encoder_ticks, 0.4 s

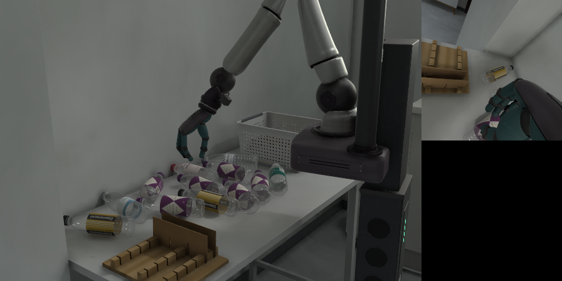R joints 10 24 36 123 5 8 -29, 419 204 982, -9 -4 -100, 70 71 -9, 20, tips 15 30 124, 21 65 126, 4 64 125, -13 65 122, -28 67 109. Torso joints 736. Base. Camera -303 1418 1453, 46 -84 -29, -88 -48 -2
2157,2324,2452,3449,2104,2140,1714,20,15,30,124,21,65,126,4,64,125,-13,65,122,-28,67,109,736,0,0,2048

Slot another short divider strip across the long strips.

2086,2404,2533,3387,2048,2153,1647,20,15,30,124,21,64,125,4,65,125,-13,65,122,-28,68,109,736,0,0,2048
